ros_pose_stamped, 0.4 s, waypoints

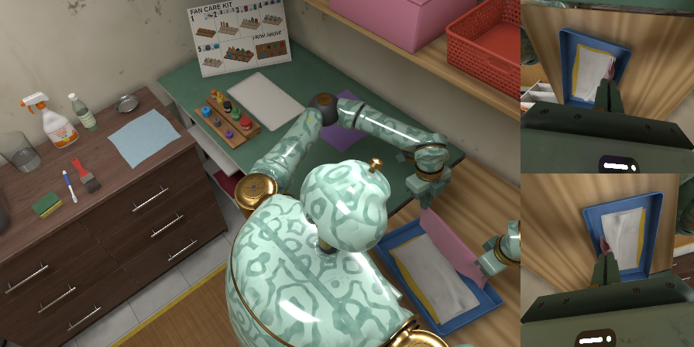R 435 -183 191, 3 14 -99, -98 18 -1, 2. L 476 40 191, -3 -15 -99, 98 -18 0, 2. Base. Camera -168 -288 1237, 27 55 -79, 79 -60 -14
right_pose: {position: {x: 0.4348, y: -0.1835, z: 0.1906}, orientation: {x: -0.637, y: 0.767, z: 0.045, w: 0.059}}
right_gripper: {position: 0.0024}
left_pose: {position: {x: 0.4756, y: 0.0395, z: 0.1915}, orientation: {x: 0.766, y: 0.639, z: -0.060, w: 0.048}}
left_gripper: {position: 0.0024}
base: {forward: 0.0000, left: 0.0000, turn_left: 0.000}

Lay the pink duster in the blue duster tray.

right_pose: {position: {x: 0.4303, y: -0.2006, z: 0.1578}, orientation: {x: -0.620, y: 0.781, z: 0.044, w: 0.060}}
right_gripper: {position: 0.0016}
left_pose: {position: {x: 0.4827, y: 0.0170, z: 0.1635}, orientation: {x: 0.782, y: 0.618, z: -0.059, w: 0.052}}
left_gripper: {position: 0.0017}
base: {forward: 0.0000, left: 0.0002, turn_left: 0.000}
